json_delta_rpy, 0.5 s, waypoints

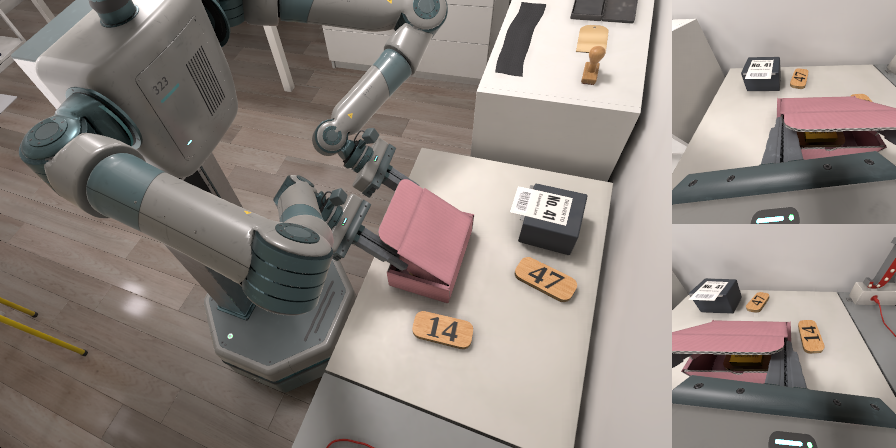R 557 -66 97, 83 -1 -56, -8 -99 -10, 2. L 558 100 98, 83 0 -56, 6 -99 10, 2. Base. Camera 754 -502 930, -36 47 -81, 90 39 -17

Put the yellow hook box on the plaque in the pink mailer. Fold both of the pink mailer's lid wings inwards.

{"right": {"position": {"x": 0.2, "y": 0.7, "z": -0.1}, "rotation": {"roll": 0.3, "pitch": 0.4, "yaw": -0.3}, "grip": 0.49}, "left": {"position": {"x": 0.0, "y": 0.4, "z": -0.9}, "rotation": {"roll": -0.3, "pitch": 0.3, "yaw": 0.1}, "grip": 0.39}, "base": {"forward": -0.5, "left": 0.7, "turn_left": 0.0}}
